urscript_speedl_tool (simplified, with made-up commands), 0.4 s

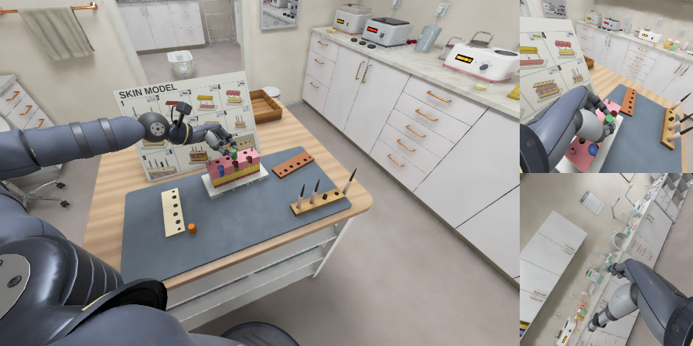R 567 35 17, 59 0 81, 80 11 -59, 96, tips 15 -12 123, 21 106 124, 4 106 125, -13 107 122, -28 104 102. L -85 403 476, 69 69 -19, -27 0 -96, 7, tips 15 -32 124, 16 -61 125, 6 -45 62, -10 -43 56, -22 -42 51. Base. Head 25 47. Camera 559, 0 73 69, 100 0 0

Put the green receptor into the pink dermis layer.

right: speedl(in_tool([0.000, 0.000, 0.000, 0.00, 0.00, 0.00]), a=5)
right: rq_move(0)
right: set_thumb([0.000, 0.000, 0.000])
right: set_index([0.000, 0.000, 0.000])
right: set_middle([0.000, 0.000, 0.000])
right: set_ring([0.000, 0.000, 0.000])
right: set_little([0.000, 0.000, 0.000])
left: speedl(in_tool([-0.013, 0.000, 0.006, 0.00, 0.00, 0.00]), a=5)
left: rq_move(255)
left: set_thumb([0.000, 0.000, 0.000])
left: set_index([0.000, 0.000, 0.000])
left: set_middle([0.000, 0.000, 0.000])
left: set_ring([0.000, 0.000, 0.000])
left: set_little([0.000, 0.000, 0.000])
set_base([0.000, 0.000, 0.000])
set_head([0.00, 0.00])
